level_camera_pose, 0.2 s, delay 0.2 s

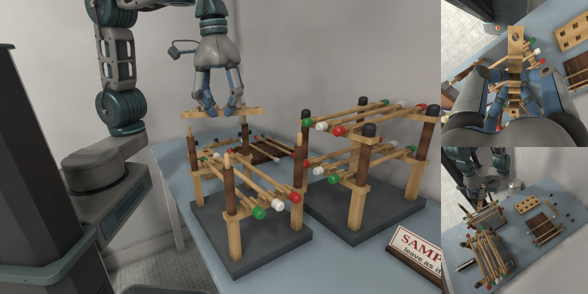R -10 114 534, 0 100 0, 79 0 62, 31, tips 0 -25 156, 27 0 156, 0 26 156, -26 0 156. Base. Camera 431, -4 37 93, 100 10 0
R498528384500600500579500562031t500500500i500500500m500500500r500500500 B500500500

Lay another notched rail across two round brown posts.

R511525363500600500553500585017t500520490i470500483m500468482r529500484
